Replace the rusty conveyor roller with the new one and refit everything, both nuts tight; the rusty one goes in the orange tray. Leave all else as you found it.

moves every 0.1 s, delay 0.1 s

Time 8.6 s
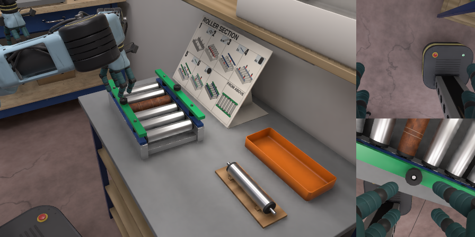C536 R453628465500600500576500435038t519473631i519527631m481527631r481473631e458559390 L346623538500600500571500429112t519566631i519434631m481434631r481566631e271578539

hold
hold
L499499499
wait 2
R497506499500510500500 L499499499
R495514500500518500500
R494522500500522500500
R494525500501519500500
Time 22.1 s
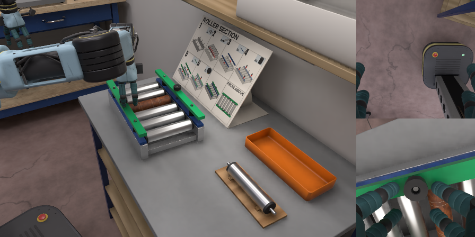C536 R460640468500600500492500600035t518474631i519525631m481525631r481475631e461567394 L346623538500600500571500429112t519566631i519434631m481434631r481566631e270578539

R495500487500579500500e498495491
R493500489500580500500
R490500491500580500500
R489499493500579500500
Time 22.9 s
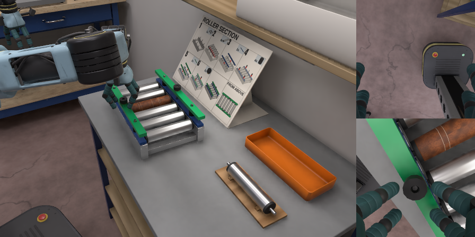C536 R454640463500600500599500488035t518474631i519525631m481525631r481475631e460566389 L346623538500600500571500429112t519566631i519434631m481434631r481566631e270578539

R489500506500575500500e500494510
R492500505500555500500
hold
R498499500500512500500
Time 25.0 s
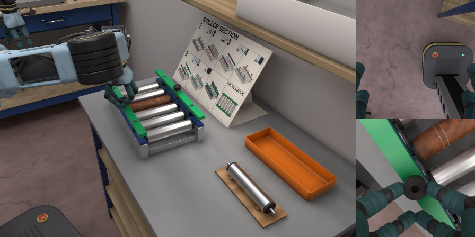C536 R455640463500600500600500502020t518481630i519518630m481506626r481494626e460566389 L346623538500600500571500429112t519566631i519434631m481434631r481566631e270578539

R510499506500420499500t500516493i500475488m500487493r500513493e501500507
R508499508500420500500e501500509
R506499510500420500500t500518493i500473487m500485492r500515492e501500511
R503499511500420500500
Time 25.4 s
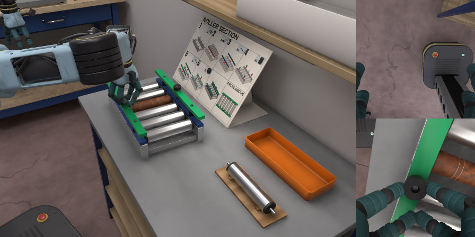C536 R459640465500600500561500580019t518482629i519517630m481506626r481494626e460567391 L346623538500600500571500429112t519566631i519434631m481434631r481566631e270578538

R500499512500420500500
R497499512500420500500e502503512
R494499511500420500500e501501512
R492499509500420500500e501501510
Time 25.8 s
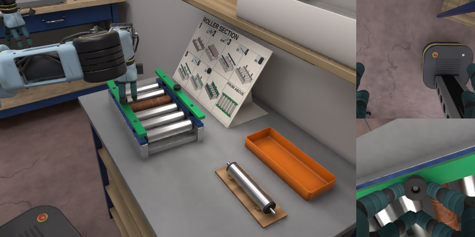C536 R460640469500600500476500597019t518482630i519518630m481505626r481495626e461568395 L346623538500600500571500429112t519566631i519434631m481434631r481566631e270578539

R490499507500420500500e500500510
R488499505500420500500e501503506
R487499502501420500500e500501506
R486499499501420500500
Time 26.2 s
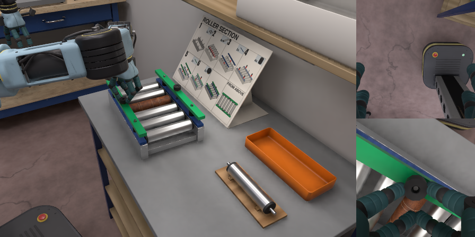C536 R458640472500600500414500551019t518483630i519518630m481505626r481495626e461568398 L346623538500600500571500429112t519566631i519434631m481434631r481566631e270578538

R487499496500420500500
R488499494500420500500
R489499491500420499500e500501495
R491499489500420500500e500501492
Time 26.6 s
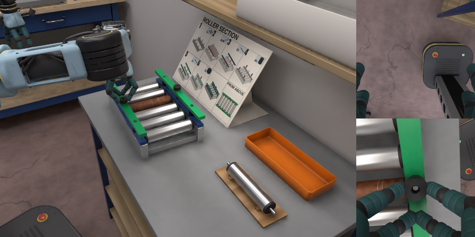C536 R453640473500600500406500465019t518482630i519518630m481505626r481495626e461569398 L346623538500600500571500429112t519566631i519434631m481434631r481566631e270578538

R494499489500434500500e500500492
R497499492500457500500
hold
hold
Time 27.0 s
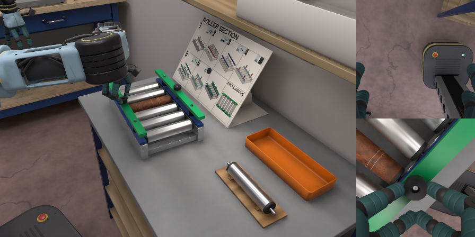C536 R450640470500600500467500406019t518482630i519518630m481505626r481495626e461569395 L346623538500600500571500429112t519566631i519434631m481434631r481566631e270578538

hold
hold
R500499499500503500500t500513496i500478491m500489495r500511495
R500499500500508500500t500504499i500492498m500496499r500504499
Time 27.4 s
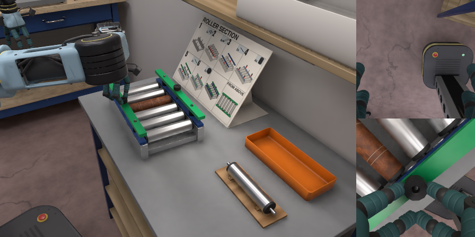C536 R450640470500600500473500404019t518482630i519518630m481505626r481495626e461569395 L346623538500600500571500429112t519566631i519434631m481434631r481566631e270578538

R502499503500529500500t500499500i500501500m500501500r500499500
R504499506500551500500t500497500i500503500m500503500r500497500
R507500507500569500500t500496500i500505500m500505500r500495500e500498508
R509500507500576500500t500493500i500507500m500513502r500487502e499494509
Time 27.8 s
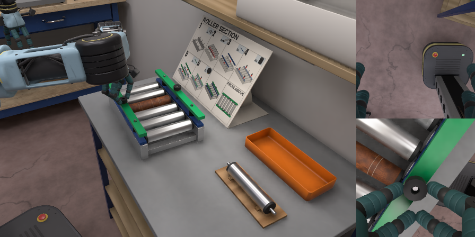C536 R451640470500600500450500414023t518480630i519520631m481507627r481493627e461570396 L346623538500600500571500429112t519566631i519434631m481434631r481566631e270578539

R511500505500578500500t500494500i500505500m500514503r500486503
R511499503500579500500t500498501m500512503r500488503
R512499500500579500500m500508502r500492502
R512499497500579500500e500499498
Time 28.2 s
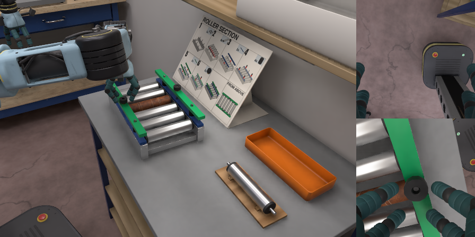C536 R454640473500600500402500482036t518474630i519525631m481520630r481480630e461568398 L346623538500600500571500429112t519566631i519434631m481434631r481566631e270578538

R512500494500579500500m500503501e499496496
R510499492500579500500e499495494
R508500490500579500500r500499500e499497492
R506499488500579500500e499498491
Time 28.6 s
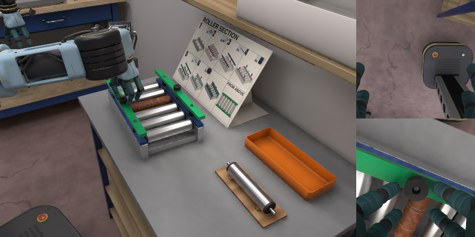C536 R459640471500600500432500573035t518475631i519526631m481525631r481476631e461568397 L346623538500600500571500429112t519566631i519434631m481434631r481566631e270578539

R503500487500579500500e499499489
R500499486500580500500e499499489
R498499487500580500500e499499489
R495499487500579500500e499499490
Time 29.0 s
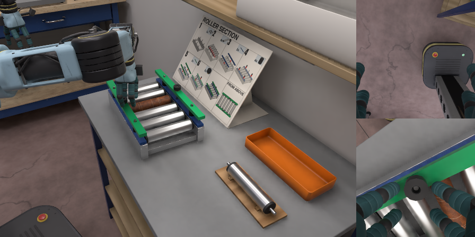C536 R460640467500600500514500599035t518475631i519526631m481525631r481475631e461567393 L346623538500600500571500429112t519566631i519434631m481434631r481566631e270578539

R493500489500579500500e499499492
R490500490500579500500e498496494
R489500493500579500500
R487499495500579501500
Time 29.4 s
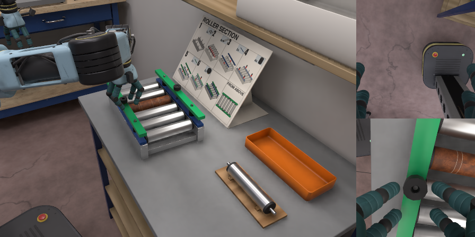C536 R458640464501600500586499552035t518475631i519526631m481525631r481475631e460566390 L346623538500600500571500429112t519566631i519434631m481434631r481566631e270578538

R487499498500579501500
R487499501500580500500e500495504
R488500503500580500500e500494507
R489500505500576500500e500493509
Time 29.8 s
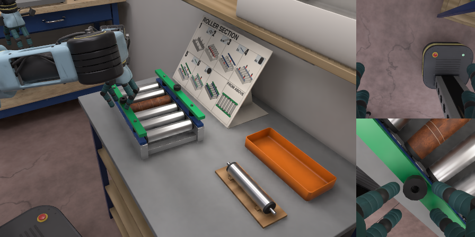C536 R454640464500600500594500466035t518475631i519526631m481525631r481475631e460566389 L346623538500600500571500429112t519566631i519434631m481434631r481566631e270578539

R492500505500554500500e500495508
R495499503500530500500
hold
R499499499
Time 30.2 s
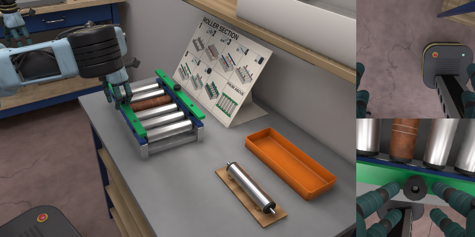C536 R451640465500600500560500420035t518475631i519526631m481525631r481475631e460564392 L346623538500600500571500429112t519566631i519434631m481434631r481566631e270578539

hold
R500500499
Rt500511500i500489500m500489500r500511500
hold
Rt500503499i500497500m500496499r500503500
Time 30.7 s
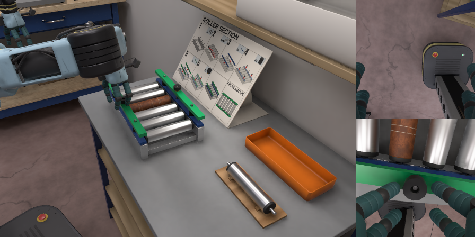C536 R451640465500600500559500419031t518477631i519524631m481523631r481477631e460564392 L346623538500600500571500429112t519566631i519434631m481434631r481566631e270578539

Rt500507496i500490496m500490495r500509496
Rt500514493i500479490m500481490r500518491
Rt500518492i500473487m500476488r500524488
R501499497500487500500i500475488m500483491r500517491
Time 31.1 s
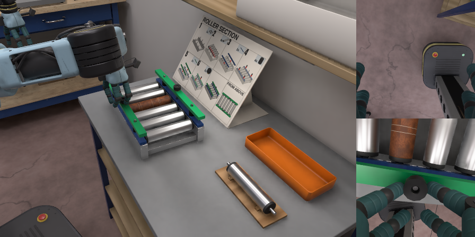C536 R451640465500600500559500419021t518481630i519519630m481510627r481489628e460564392 L346623538500600500571500429112t519566631i519434631m481434631r481566631e270578539

R504499494500463500500t500519493i500473488m500487494r500513494
R507499493501441500500e500504492
R510499493501427500500r500513493e500504492
R512499495501422500500m500487493e500503494
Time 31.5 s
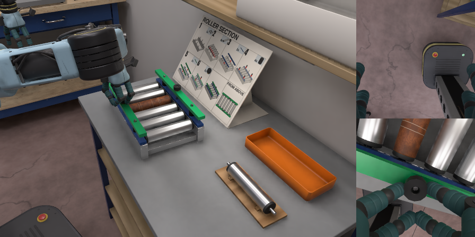C536 R452640465500600500575500434020t518482630i519518630m481505626r481494626e460565391 L346623538500600500571500429112t519566631i519434631m481434631r481566631e270578538

R513499498500420499500e501505498
R513499501500420499500e501505501
R512499503500420499500e501503504
R510499506500420500500e501502507
